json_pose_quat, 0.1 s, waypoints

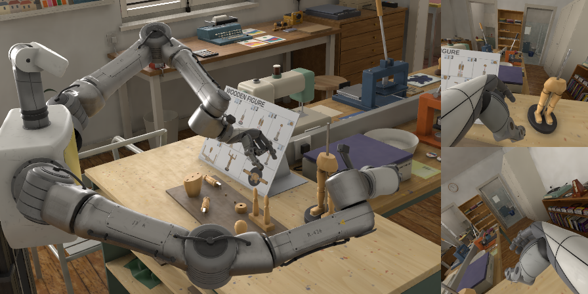R 872 -155 281, 14 91 -39, 99 -15 0, 39, tips 14 23 134, 26 78 136, 7 78 135, -11 43 71. L 674 173 190, 49 -42 -76, -69 -72 -4, 37, tips 13 -14 134, 17 -87 135, 6 -47 80, -11 -43 71. Base. Camera 328 -1374 939, 12 91 -40, 99 -15 -5
{"right": {"position": [0.872, -0.155, 0.281], "rotation": [0.358, -0.633, -0.544, -0.420], "gripper": 0.039, "thumb": [0.014, 0.023, 0.134], "index": [0.026, 0.078, 0.136], "middle": [0.007, 0.078, 0.135], "ring": [-0.011, 0.043, 0.071]}, "left": {"position": [0.674, 0.173, 0.190], "rotation": [0.110, 0.868, -0.357, 0.326], "gripper": 0.037, "thumb": [0.013, -0.014, 0.134], "index": [0.017, -0.087, 0.135], "middle": [0.006, -0.047, 0.080], "ring": [-0.011, -0.043, 0.071]}, "base": [0.000, 0.000, 0.000]}

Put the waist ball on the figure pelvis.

{"right": {"rotation": [0.355, -0.635, -0.544, -0.419], "index": [0.026, 0.079, 0.135], "ring": [-0.011, 0.044, 0.071]}, "left": {"position": [0.632, 0.182, 0.161], "rotation": [0.093, 0.886, -0.284, 0.354], "gripper": 0.034, "thumb": [0.013, -0.016, 0.134], "index": [0.017, -0.086, 0.135]}, "base": [0.000, -0.001, 0.000]}
